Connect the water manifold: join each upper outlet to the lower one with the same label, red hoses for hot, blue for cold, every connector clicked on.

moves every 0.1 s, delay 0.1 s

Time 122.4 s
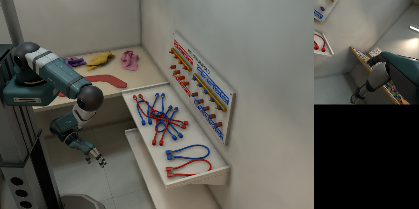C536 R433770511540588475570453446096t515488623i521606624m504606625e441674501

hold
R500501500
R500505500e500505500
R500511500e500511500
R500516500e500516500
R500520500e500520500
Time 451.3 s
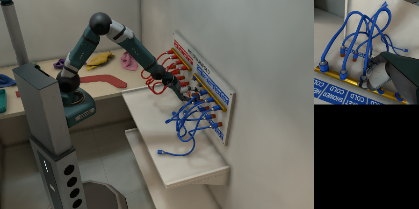C536 R554733592600506496495599513034t515522625i521571625m504571625e441638591

hold
Rt500513500i500489500m500489500
Rt502525497i501483497m500482495
Ri500482496m501482494
Rt502517496i499483494m501483492
Rt502525491i498481492m501480489
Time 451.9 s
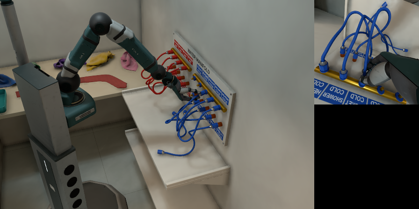C536 R554733592600506496495599513010t516535625i522559624m504561625e441638591

Rt503535485i499481491
Rt502538483i500483492
Rt500538483i499485493
Rt497537483i494487493
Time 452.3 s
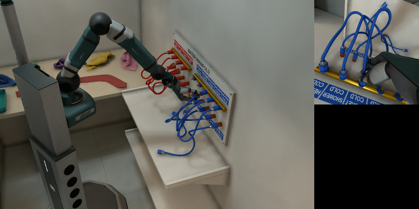C536 R553733592600506496495599513006t518535626i526551622m505560624e441638591

Rt496537483i493487493
hold
hold
hold
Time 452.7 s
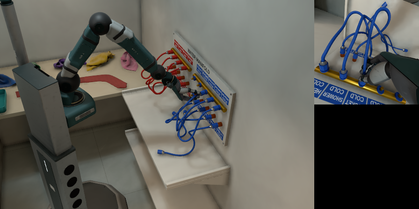C536 R553733592600505496495599513005t517536626i527550622m504560624e441638591

hold
R504500501
R506500502
R507499503501500500500
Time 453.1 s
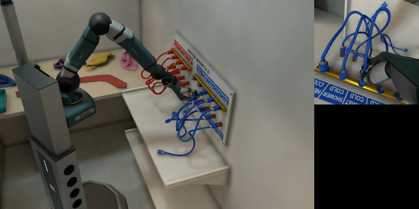C536 R553733592600506496495599513005t517536626i527550622m504560624e441638591

R509499504
R511498505
R512498505
R512499505500500500500
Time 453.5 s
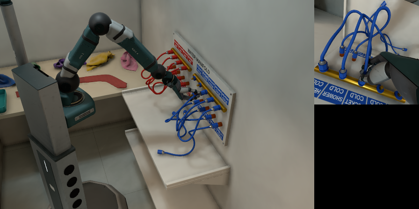C536 R554732593600506496495599514004t517537625i527549622m504561624e442638591

R512499504
Rt501534484
Rt500535484i492488493
Rt498535484i492487493
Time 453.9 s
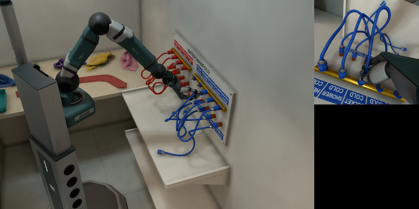C536 R554732593600506496494599514003t519537625i526548621m504562624e442638591

Rt496534484i492488493
Rt494534483i492487492
Rt493535483
R511500501
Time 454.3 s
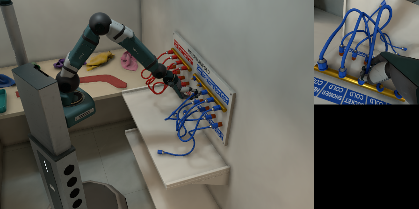C536 R554732594600506496494599514001t519538625i524545620m504562624e442638591

R513500501
R513499502
hold
hold
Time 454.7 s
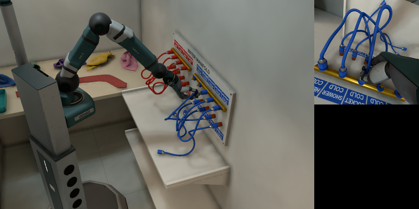C536 R555732594600507496494599514001t518537625i524545620m504562624e442639591

R510500501t498513494i498499499m500500501
R506500500t497492498i494522506m500501502
R503501499t496491498i493526506
R500502499t496491498i491525505
R500501499t498496500i493514502
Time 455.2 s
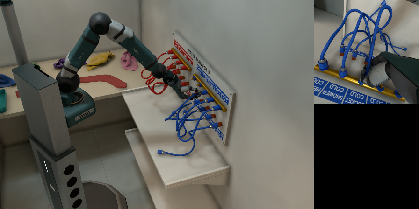C536 R554732593600506496494599514013t516533624i521560624m504562625e441638591

Rt500501501i501497500
R500500498t501502501i505491499
Rt501502501i505491499
Rm500499500
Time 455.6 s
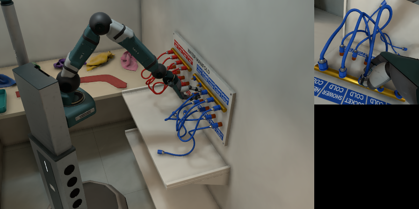C536 R554732593600506496495599514021t514530624i519567626m504563626e441638591

hold
Rt500492500i500508500m501509500
Rm501511500
Rm500509499
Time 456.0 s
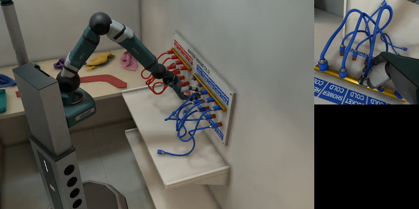C536 R554732593600506496495599514024t515528625i521567626m504567626e441638591

Rm500502499
hold
Rm500499500
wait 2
R493499502
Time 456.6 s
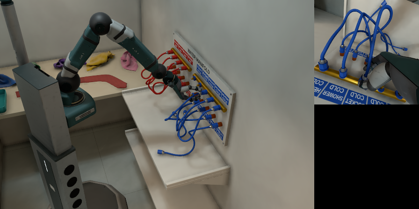C536 R554732593600506496495599514034t514523624i521571626m504572625e441638591

R481498504500499500500
R467495510502499500500
R455491517505500500500
R460484528512503500500
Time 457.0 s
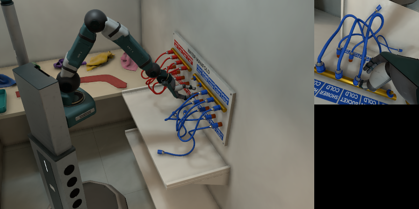C536 R545731596600506497495599516034t514523624i521571626m504572625e436635591

R479475538522509501500
R497476541528514502500
R506485535531516503500
R505502525530518503500
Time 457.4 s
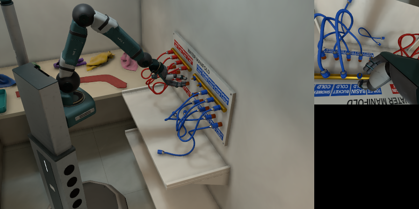C536 R537722611598512482499585552034t514523624i521571626m504572625e424630594

R499520514530519504500
R495535505529520503500
R492544498529520503500
R490548494529521503500
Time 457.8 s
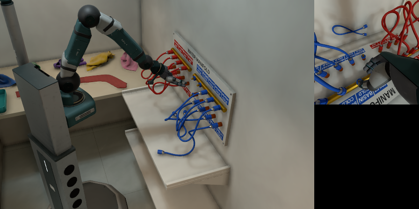C536 R536733613590526465513561578034t514523624i521571626m504572625e429632596

R489549493529521503500
R489548493529520503500
R489548493529520503500
R490548492529520502500
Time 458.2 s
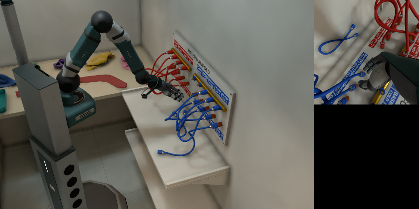C536 R531754610576547455537525589034t514523624i521571626m504572625e441639598

R490548491529520502500
R490548491530520502500
R490548491530520501500
R490547490530519501500
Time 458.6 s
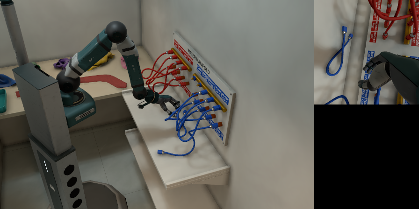C536 R527775606562568460562490578034t514523624i521571626m504572625e456651599

R491546490530519501500
R497542492530519501500
R507536496530518502500
R522524500529517504500
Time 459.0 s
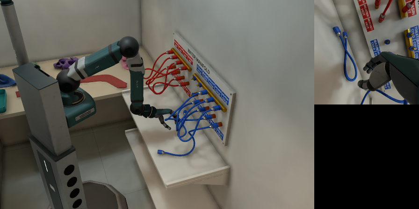C536 R524794603551583478580463548034t514523624i521571626m504572625e469669597

R538511505527515507500
R542502508523513507500
R534498508517509506500
R522497506510505503500
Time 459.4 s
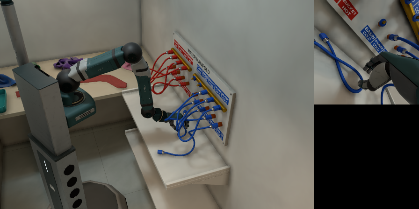C536 R538799606541591500590459515034t514523624i521571626m504572625e473676596

R510498503504502501500
hold
hold
hold
R500512500
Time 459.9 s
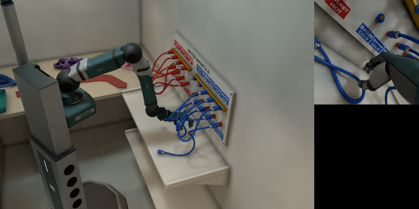C536 R542799607539592504591460510034t514523624i521571626m504572625e473676596

R499524499
R494526497
R488519495500501500500
R480509491
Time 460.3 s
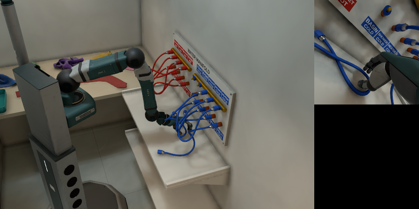C536 R540807607539592504591460510034t514523624i521571626m504572625e475683596

R475503488500502500500
R472501487500502501500t500497500
R471501488500502501500t500495500
R470501489500502500500
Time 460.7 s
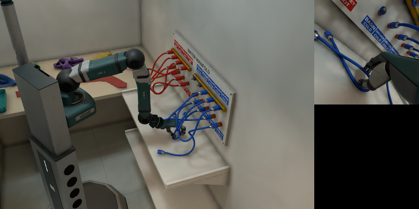C536 R529808601539592503592461507031t516525624i521571626m504572625e476683594

R470501491t499495501
R469501492t499495501
R469501493500501500500t498494501
R469501495
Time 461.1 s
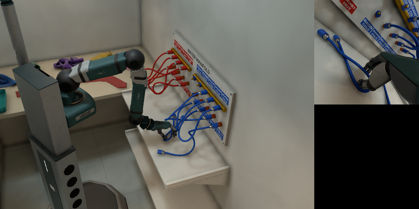C536 R518808598540592502592460505032t516524624i521571626m504572625e476683593

R469502497t498493501
R468502498
R468501500
R470497501500499501500t499492501
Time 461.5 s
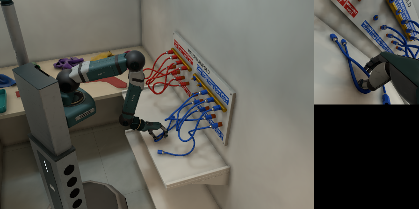C536 R505808597540592502592460504032t515524624i521571626m504572625e476685592

R475491501t499492501
R485482500
R496476503501500500500t500501500
R509483519509501504500t501504499
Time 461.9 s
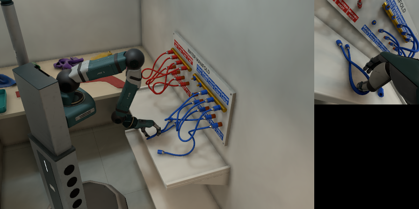C536 R497803597539592503592461505040t514517625i521571626m504572625e476682592

R520495537517503508500t501505499
R525502547521504510500
R525502548521505511500
R522501543519506511500
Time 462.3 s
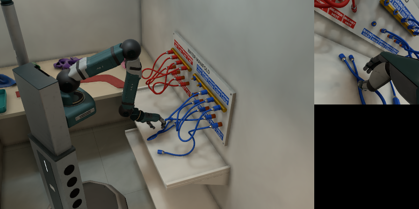C536 R504801613529593523596472493035t515521624i521571626m504572625e471674600

R518501538516506509500
R514501529512505507500
R510501521508503505500
R506500511504502503500
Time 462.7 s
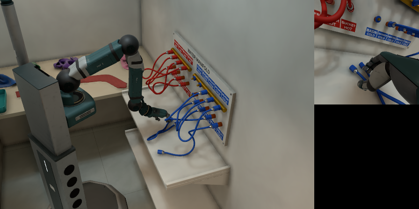C536 R511801628520589541597487481035t515522624i521571626m504572625e469672608

R502500504
R500500501500500500500
hold
R501500500i500499500
R507500499t501504499i500496499m500499499
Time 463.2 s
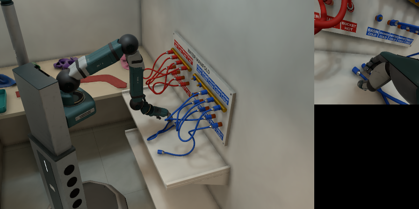C536 R512801630519589542597489480035t515522624i521571626m504572625e468672609

R514501498500501499500t501500500i500499500m499500500
R515501498t501505499i500496499m500498499
R513500499500501500500t501509499i500494499m500497500
Rt501513497i500492498m500496499
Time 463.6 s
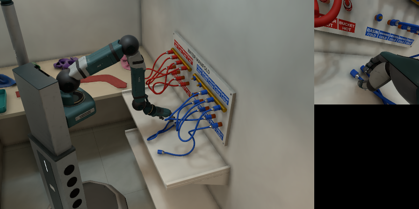C536 R516802630520588542597488479032t516524624i521569625m504571625e469673608

Rt499496501i500504501m500501501
R500500499t499492502
hold
hold
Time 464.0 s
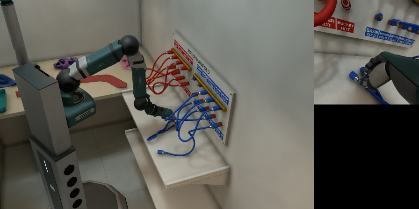C536 R518802630520589542597488478027t515527624i521568625m504570625e469672608

hold
R506510511502499500500t500499500i500501500
R511520521503498499500
R510522519
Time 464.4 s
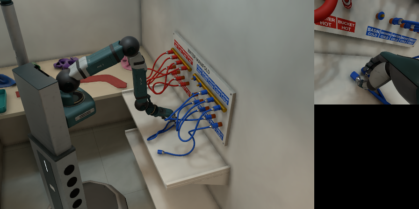C536 R521806634520588544597488479033t515523625i521571626m504571625e470677611

R505516510
R501508504500499500500
R500506502
hold
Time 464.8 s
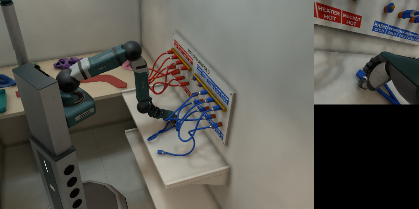C536 R522810637520587545597488480033t515523625i521571626m504571625e472682612

Rm500501500
Ri500494500m500493500
Rt499509500i500489501m500486500
Rt499518499i500488500
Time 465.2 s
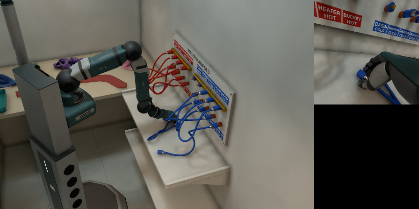C536 R522810637520587545597488480030t515523625i521568626m504568626e472682612

Rt498516499i500491499m500490499
Rt499513499i500487497m500490498
Ri500484496m500487497
Rt501512498i499485496m500485495
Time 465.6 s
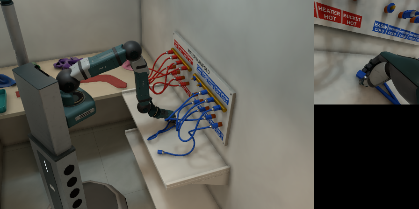C536 R522810637520587545597488480018t513528626i522563627m504558627e472682612

Ri499488497m501487494
Rt503515497i498491497m501490493
Rm502494494
hold
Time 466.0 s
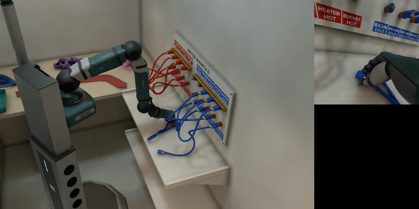C536 R522810637520587545597488480016t514526627i522560627m503554625e472681612

hold
hold
Rt501512498i499493498m499502501
Rt500504499i500498499m500501500
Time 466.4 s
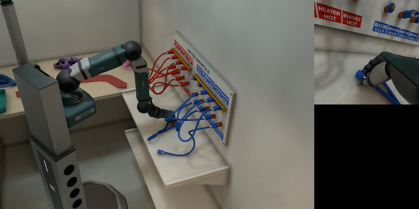C536 R522810637520587545597488480016t514526627i521560627m505555624e472682612

Rt500499500i500501500
Rt500496500i500502500m501502500
R501501501t500494500i500504500m500504500
R501501502t500489498i500512498m500515500
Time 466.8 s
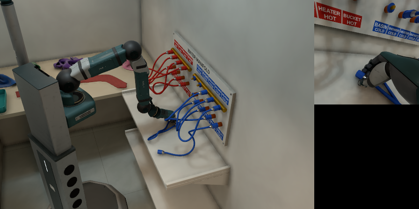C536 R522810637520587545597488480020t515525627i521563627m505557624e472682612

Rt500491497i500510498m499516500
Rt500494497i500506499m500510501
Rt500499498i500501500m500502501
Rt500502499i500499500m500499501
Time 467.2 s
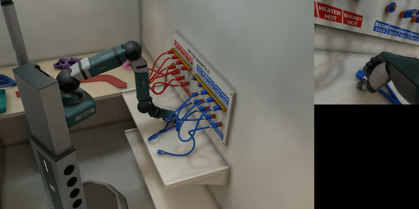C536 R522810637519587545597488481040t515517624i521573625m504572625e472682613

Rt500510501i500492500m500493500
Rt500519501i500489501m500487500
Ri500489501m500487500
Ri500491500
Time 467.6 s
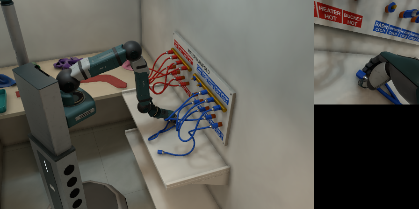C536 R522810637519587545597488480021t515528625i521565626m504563626e472682613

Rt501514498i499485497m500494499
R500501500t501520496i499483496m500492498
Rt502526493m500490497
Rt503530490m500489496
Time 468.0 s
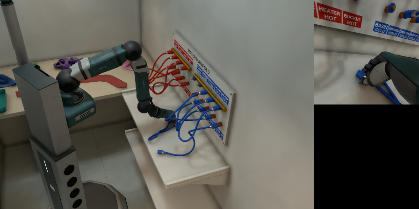C536 R522810637520587545597488480016t514530626i522563628m504558626e472682613

Rm500488494
Rt502530490m500488493
hold
hold
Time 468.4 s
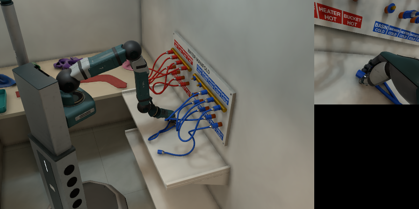C536 R522810637520587545597488480015t514531626i523564628m502558626e471682613

Rt501504499i499488497m502499500
Rt501501499i499496499m501500500
Rt500499500i500501500m500501500
R498499498t500499500i500504500m499503500
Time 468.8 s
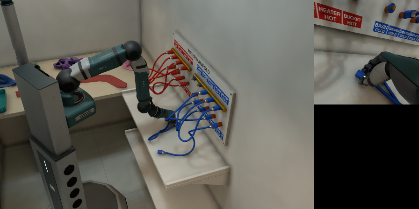C536 R522810637520587545597488480017t514529626i523564628m503558626e472682613

R492485485500502500500t500497499i500505499m499505500
R487472474500505500500t500488498i499512497m500515499
R489477479t501491498i499508498m501511499
R496491492t501496499i499503499
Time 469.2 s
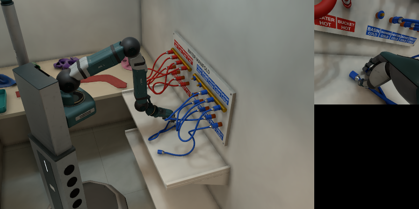C536 R519802630522587544596488476033t514523625i522572626m502568625e470675609

Ri499498500m502501500
Rt500502500
R500501501t500503500i500498500m501500500
R505507511499497501500t500502500i500498500m500499500
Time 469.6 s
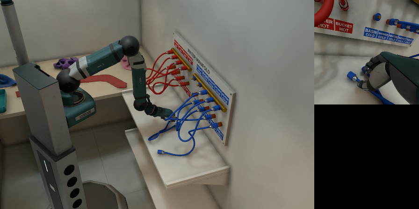C536 R518802630522587544596488476036t515521625i521572626m504571625e469673608

R510513521498495501500
R510515521498495501500
R506514514
R503512508500499500500
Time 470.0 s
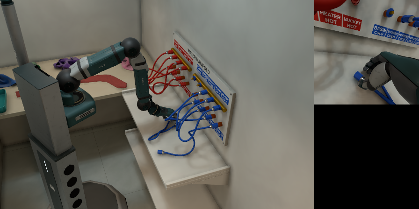C536 R522807637518589543598489482033t515523625i521570626m504571625e470677612

R502510504
R501505502
R500502501500500500500
hold
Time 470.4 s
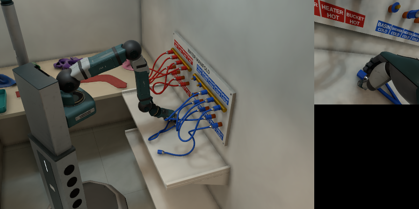C536 R522810639517588543598489483033t515523625i521570626m504571625e471681613

R500500500
Rt500499500i500493500m500493500
Rt500510500i500488500m500487500
Rt499522499i500488500m500488500
Rt500520499m500489500
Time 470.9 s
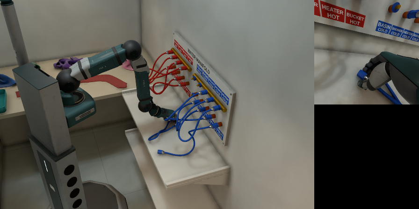C536 R522810639517588543598489483026t515524625i521565626m504565625e471681613

Rt501525495i499487497m500489498
Rt503529492i499483496m501485497
Rt503529490i499483495m501483494
Rt502526491m501481491
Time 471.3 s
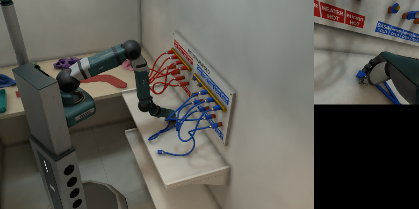C536 R522810638518588543598489483016t514531627i522563628m503560627e471681613

Rt502523492m501482490
Rt501522492m503484490
hold
hold
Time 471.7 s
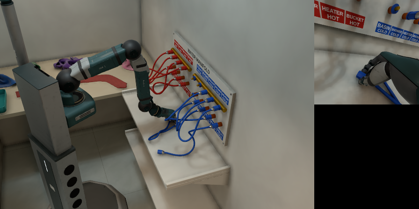C536 R522810639518588543598489483015t514529627i522561627m503556626e471681613

hold
hold
R499490499
R499476497500501501500
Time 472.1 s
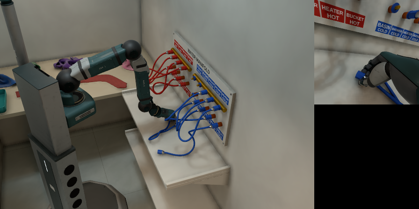C536 R522810639518588543598489483015t515527626i522559627m507556625e471681613

R500458497501502502500
R500446498502503503500
R502439500504504504500
R503436502505505505500
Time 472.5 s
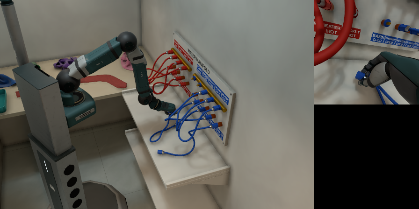C536 R522794637516588544598492480015t514527626i522558626m507556625e465666610

R504436504505506506500
R504436505505506507500
R504436505505506508500
R505436505504507509500
